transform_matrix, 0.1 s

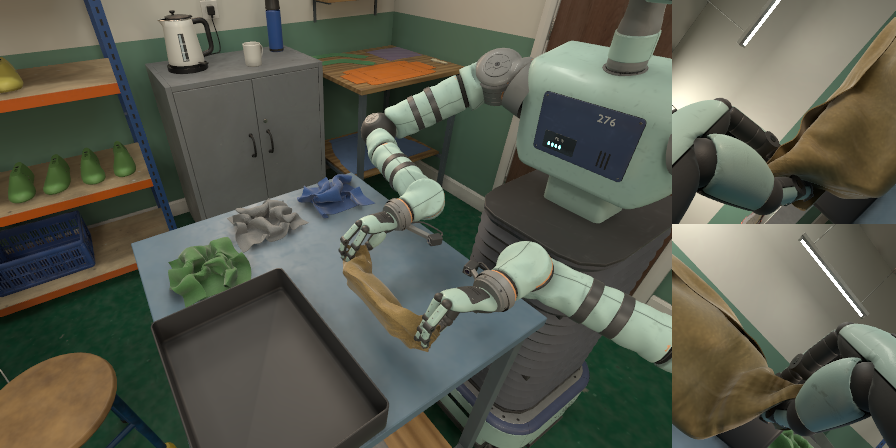R 586 -106 96, 70 0 -71, 71 0 70, 0, tips 11 32 105, 18 43 105, 2 41 105. L 590 104 97, 70 0 -71, -71 7 -70, 0, tips 13 -29 105, 18 -42 105, 4 -40 105. Base. Camera 881 332 576, -42 -68 -60, -85 53 -1
right matrix: 0.002 0.711 0.703 0.586 1.000 0.001 -0.004 -0.106 -0.003 0.703 -0.711 0.096; gripper: 0.000; thumb: 0.011 0.032 0.105; index: 0.018 0.043 0.105; middle: 0.002 0.041 0.105
left matrix: -0.047 -0.708 0.704 0.590 -0.998 0.065 -0.001 0.104 -0.045 -0.703 -0.710 0.097; gripper: 0.000; thumb: 0.013 -0.029 0.105; index: 0.018 -0.042 0.105; middle: 0.004 -0.040 0.105
base: 0.000 0.000 0.000

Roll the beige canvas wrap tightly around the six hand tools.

right matrix: 0.003 0.621 0.784 0.592 1.000 0.000 -0.004 -0.106 -0.003 0.784 -0.621 0.095; thumb: 0.017 0.067 0.085; index: 0.015 0.020 0.093; middle: 0.005 0.031 0.099
left matrix: -0.041 -0.618 0.785 0.596 -0.998 0.065 -0.001 0.104 -0.051 -0.783 -0.619 0.096; thumb: 0.017 -0.065 0.085; index: 0.014 -0.018 0.092; middle: 0.004 -0.028 0.098
